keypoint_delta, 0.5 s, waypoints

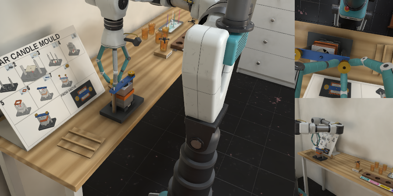R -84 559 856, 0 100 0, -75 0 -66, 22, tips 0 -17 199, 16 9 199, -15 9 199. Base. Camera 718, 4 59 81, 100 -6 0

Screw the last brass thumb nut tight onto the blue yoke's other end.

R501510501489501490512501509t500507498i490494497m511494496
